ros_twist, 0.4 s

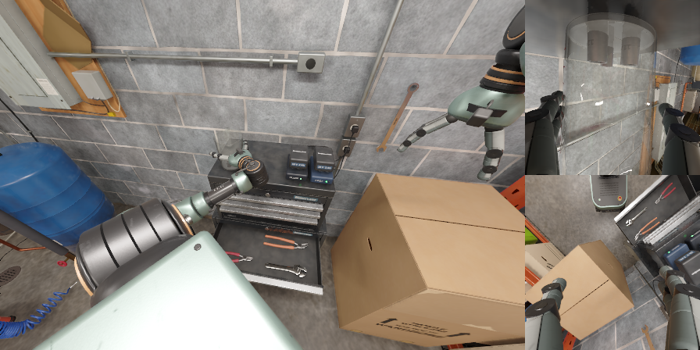R 623 11 1341, 0 0 -100, 0 100 0, 126, tips 0 -75 146, 12 74 147, -12 74 147. L 442 611 1157, 21 97 -15, -98 21 0, 126, tips 0 75 145, 12 -74 147, -12 -74 147. Camera 112 62 1583, 51 53 -68, 72 -69 0

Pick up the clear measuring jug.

right_twist: {linear: {x: 0.000, y: 0.000, z: 0.000}, angular: {x: 0.00, y: 0.00, z: 0.00}}
right_gripper: {position: 0.126}
right_thumb: {thumb_x: 0.000, thumb_y: 0.000, thumb_z: 0.000}
right_index: {index_x: 0.000, index_y: 0.000, index_z: 0.000}
right_middle: {middle_x: 0.000, middle_y: 0.000, middle_z: 0.000}
left_twist: {linear: {x: 0.000, y: 0.000, z: 0.000}, angular: {x: 0.00, y: 0.00, z: 0.00}}
left_gripper: {position: 0.116}
left_thumb: {thumb_x: 0.000, thumb_y: -0.015, thumb_z: 0.001}
left_index: {index_x: 0.000, index_y: 0.017, index_z: 0.001}
left_middle: {middle_x: 0.000, middle_y: 0.012, middle_z: 0.001}
